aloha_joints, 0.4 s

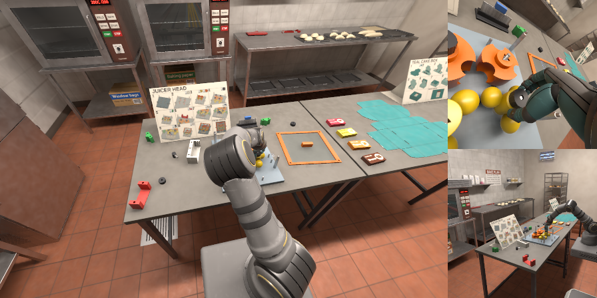R joints -35 42 -53 107 20 20 30, 527 -129 87, -2 1 -100, 64 -77 -3, 36, tips 12 15 104, 18 64 105, 3 63 106. Torso joints 591. Base. Head -12 47. Camera 18 144 713, 67 -14 -73, -20 -98 0
[-0.608, 0.734, -0.930, 1.860, 0.351, 0.348, 0.527, 0.44, 0.012, 0.015, 0.104, 0.018, 0.064, 0.105, 0.003, 0.063, 0.106, 0.591, 0.000, 0.000, 0.000, -0.202, 0.819]

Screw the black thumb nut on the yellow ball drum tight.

[0.323, 0.447, 0.006, 1.935, 0.497, 0.142, -0.587, 0.43, 0.012, 0.015, 0.105, 0.017, 0.063, 0.105, 0.003, 0.063, 0.105, 0.591, 0.000, 0.000, 0.000, -0.202, 0.819]
